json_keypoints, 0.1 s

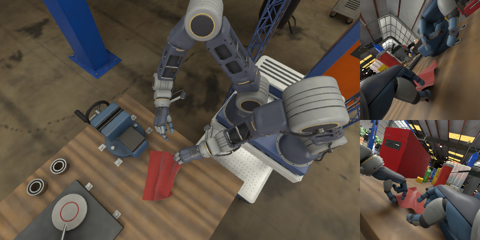R 504 -310 944, 22 60 -77, 89 19 40, 22, tips 13 15 104, 13 64 105, 5 36 63, -9 34 56. L 546 -223 903, 30 -28 -91, -78 48 -41, 7, tips 13 -25 104, 13 -53 105, 5 -36 63, -8 -34 56. Camera 723 -105 1664, -37 -26 -89, -62 78 3
{"right": {"points": [478.1, -382.7, 1036.3, 485.3, -314.2, 935.8, 523.0, -306.2, 952.9], "thumb": [12.9, 15.3, 104.2], "index": [13.0, 63.7, 105.1], "middle": [5.3, 36.5, 62.5], "ring": [-8.5, 33.7, 55.8]}, "left": {"points": [509.5, -189.2, 1012.0, 535.3, -216.6, 897.3, 556.1, -229.5, 908.2], "thumb": [12.8, -25.2, 104.3], "index": [13.0, -52.9, 105.3], "middle": [5.2, -36.3, 62.6], "ring": [-8.4, -33.6, 56.0]}}

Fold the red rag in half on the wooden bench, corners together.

{"right": {"points": [478.0, -382.8, 1036.3, 485.3, -314.3, 935.8, 523.1, -306.3, 952.9], "thumb": [13.0, 15.1, 104.2], "index": [13.0, 63.9, 105.1], "middle": [4.7, 36.5, 62.2], "ring": [-8.5, 33.1, 55.4]}, "left": {"points": [509.6, -188.9, 1011.6, 537.4, -217.5, 897.9, 554.1, -227.9, 906.6], "thumb": [12.8, -29.2, 104.3], "index": [13.0, -47.9, 105.3], "middle": [5.2, -36.6, 63.3], "ring": [-8.4, -33.6, 56.1]}}
